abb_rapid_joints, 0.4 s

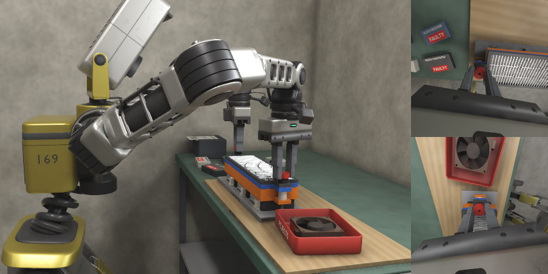R joints 132 45 -120 99 -62 87 119, 438 -225 984, 0 0 -100, -96 -28 0, 25. L joints 108 28 -87 95 106 -100 -118, 431 90 984, 0 0 -100, -11 -99 0, 24. Torso joints 301. Base. Camera 89 -1013 1195, 21 96 -16, 98 -21 1
T_ROB_R: MoveAbsJ [131.6,44.7,-120.3,98.8,-61.8,87.2,119.2], vmax, fine, tool0;
T_ROB_R: g_MoveTo 24.5;
T_ROB_L: MoveAbsJ [107.6,28.4,-87.1,94.8,106.5,-99.6,-118.4], vmax, fine, tool0;
T_ROB_L: g_MoveTo 24.4;
Set_torso [301.4];
Set_base [0.0,0.0,0.0];

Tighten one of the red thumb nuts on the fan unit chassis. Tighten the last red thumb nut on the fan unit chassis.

T_ROB_R: MoveAbsJ [134.4,43.5,-124.3,99.0,-59.9,85.0,153.9], vmax, fine, tool0;
T_ROB_R: g_MoveTo 0.0;
T_ROB_L: MoveAbsJ [105.3,28.3,-84.3,94.9,104.9,-101.4,-153.5], vmax, fine, tool0;
T_ROB_L: g_MoveTo 0.0;
Set_torso [302.2];
Set_base [-0.1,0.0,0.0];
